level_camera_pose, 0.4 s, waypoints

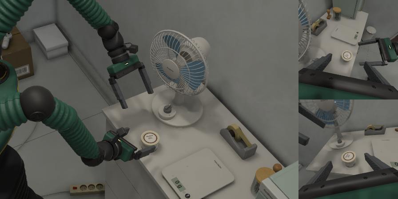R 59 1351 1128, 57 48 67, 77 -1 -64, 110. L 47 1259 1245, 43 76 -49, -75 0 -67, 110. Camera 2271, 5 71 70, 100 -7 0
R515838532557548567577499436110 L512815561543576451425500433110

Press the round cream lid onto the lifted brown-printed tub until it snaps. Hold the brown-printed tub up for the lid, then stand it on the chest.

done
